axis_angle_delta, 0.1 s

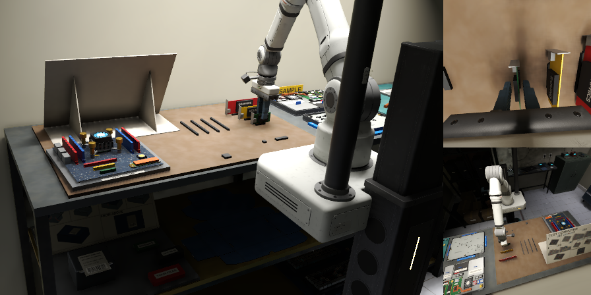R 578 -115 900, 3 0 -100, 100 1 3, 21. Base. Camera -696 832 1430, 78 -48 -39, -50 -86 6

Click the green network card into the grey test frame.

position: 0.0 0.0 0.0; rotation: 0.00 0.02 -1.00 0.5; gripper: 0.0
base: 0.0 0.0 0.0
